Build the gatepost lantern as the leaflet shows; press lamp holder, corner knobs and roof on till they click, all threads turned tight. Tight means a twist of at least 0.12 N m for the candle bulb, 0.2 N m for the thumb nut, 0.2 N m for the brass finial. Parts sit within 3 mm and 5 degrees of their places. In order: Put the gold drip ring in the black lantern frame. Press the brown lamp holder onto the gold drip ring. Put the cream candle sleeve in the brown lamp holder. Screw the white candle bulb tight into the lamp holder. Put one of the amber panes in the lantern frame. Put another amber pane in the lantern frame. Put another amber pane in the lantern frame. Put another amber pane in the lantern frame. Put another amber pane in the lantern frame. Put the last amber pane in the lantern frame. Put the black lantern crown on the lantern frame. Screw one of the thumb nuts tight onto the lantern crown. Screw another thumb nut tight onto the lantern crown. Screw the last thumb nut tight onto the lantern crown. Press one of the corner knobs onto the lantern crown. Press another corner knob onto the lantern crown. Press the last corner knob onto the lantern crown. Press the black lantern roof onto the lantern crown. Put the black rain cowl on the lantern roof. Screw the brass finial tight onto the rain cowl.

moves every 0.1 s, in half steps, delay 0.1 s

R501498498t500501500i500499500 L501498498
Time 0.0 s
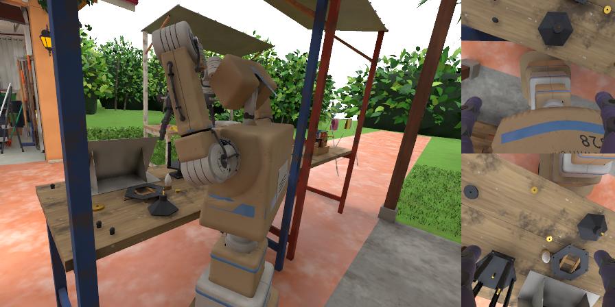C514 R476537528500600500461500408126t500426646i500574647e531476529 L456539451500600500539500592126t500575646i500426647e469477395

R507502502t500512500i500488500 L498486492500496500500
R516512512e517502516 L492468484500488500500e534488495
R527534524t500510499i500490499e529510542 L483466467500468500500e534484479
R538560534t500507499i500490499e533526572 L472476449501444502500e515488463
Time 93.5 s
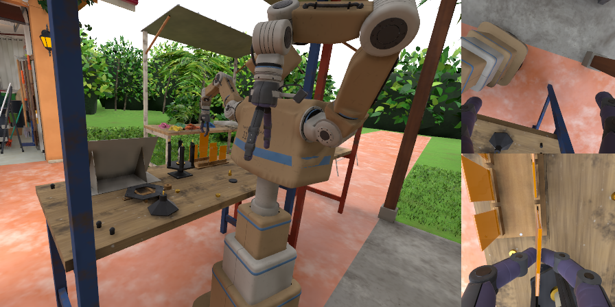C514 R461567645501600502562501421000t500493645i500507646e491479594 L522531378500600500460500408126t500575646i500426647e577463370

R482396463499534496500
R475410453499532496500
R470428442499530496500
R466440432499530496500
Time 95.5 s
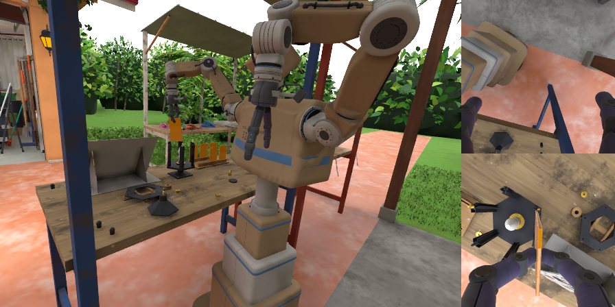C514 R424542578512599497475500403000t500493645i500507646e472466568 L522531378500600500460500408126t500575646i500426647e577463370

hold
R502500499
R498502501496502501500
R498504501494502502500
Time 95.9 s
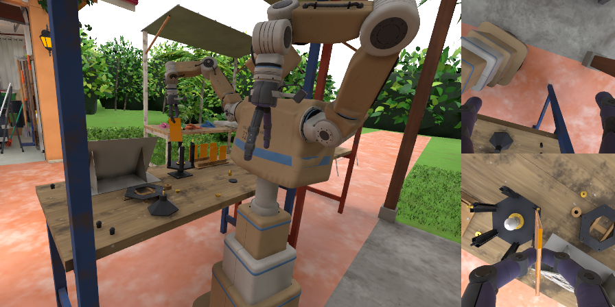C514 R424542578512599497475499403000t500493645i500507646e472466568 L522531378500600500460500408126t500575646i500426647e577463370

R498506501496502501500
R500508500
R501508498
R503508497
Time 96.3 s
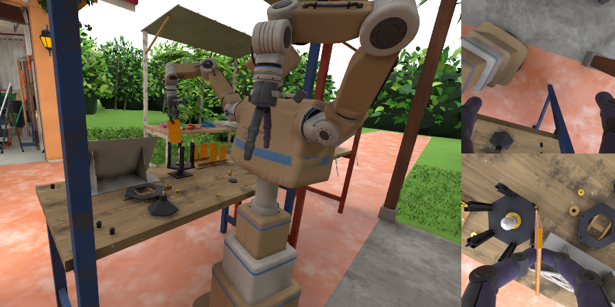C514 R423545578511599494474497403000t500493645i500507646e471468570 L522531378500600500460500408126t500575646i500426647e577463370

R506508498
R506506498
R506506498
R504506499
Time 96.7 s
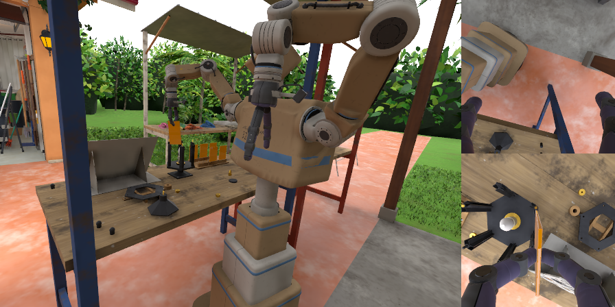C514 R423547578511599494474497403000t500493645i500507646e471469572 L522531378500600500460500408126t500575646i500426647e577463370

R500506500
R500504500501500502500
R506502500502500506500
R512502497503500510500
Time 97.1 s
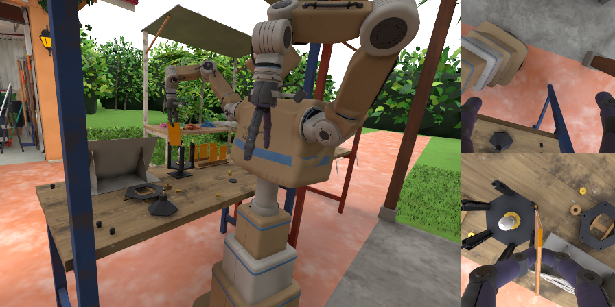C514 R423549578510599494474497403000t500493645i500507646e471470573 L522531378500600500460500408126t500575646i500426647e577463370

R514502496503500510500
R512504497502500508500
R508506498
R504502499501500502500
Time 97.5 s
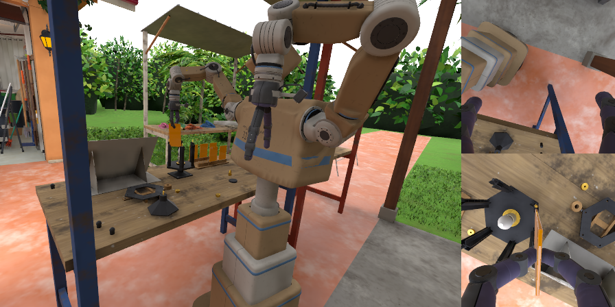C514 R424550577504600496474497403000t500493645i500507646e477470579 L522531378500600500460500408126t500575646i500426647e577463370

hold
R504496499
hold
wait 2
R510512497501500504500
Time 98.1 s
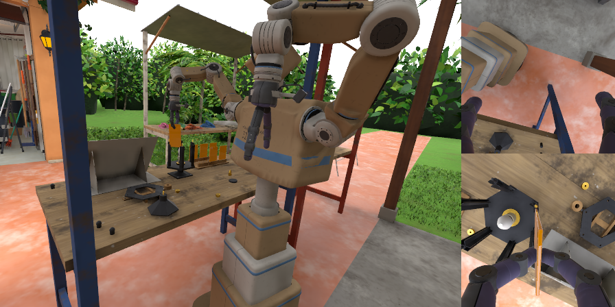C514 R424551577504600496474497403000t500493645i500507646e477471580 L522531378500600500460500408126t500575646i500426647e577463370

R515528496502500508500
R514540496
R510550497501500504500
R506560498
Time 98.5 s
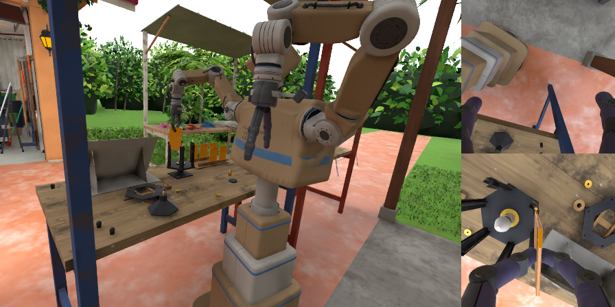C514 R426557577501600496475497403000t500493645i500507646e480474585 L522531378500600500460500408126t500575646i500426647e577463370

R503568497
R504570499
R503566497
R503554497
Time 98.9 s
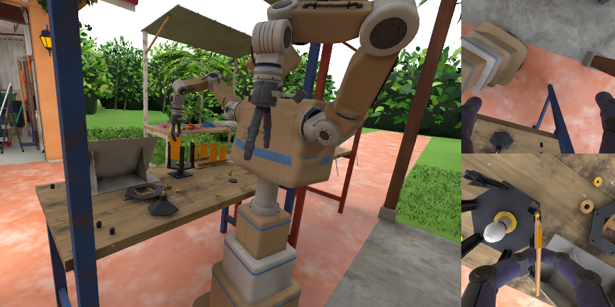C514 R426572577500600497475497403000t500493645i500507646e477483590 L522531378500600500460500408126t500575646i500426647e577463370

R503542497
R503526497
R503514497
R503508497
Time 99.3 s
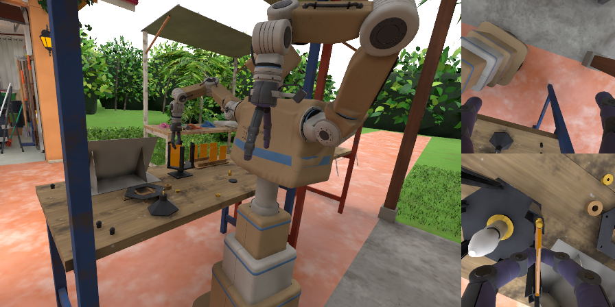C514 R426582577500600497474497403000t500493645i500506646e475489592 L522531378500600500460500408126t500575646i500426647e577463370

R501502498t500518491i500473484
Rt500506498i500490496
Rt500499500i500501500
Rt500497500i500503500
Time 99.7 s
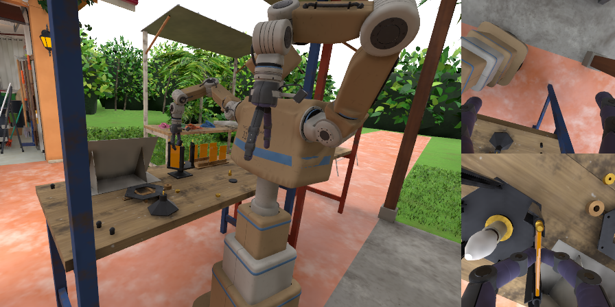C514 R426583577500600497474497403000t500492645i500507646e475489592 L522531378500600500460500408126t500575646i500426647e577463370

Rt500496499i500505500
Rt500494500i500508500
Rt500494500
Rt500497501i500504501
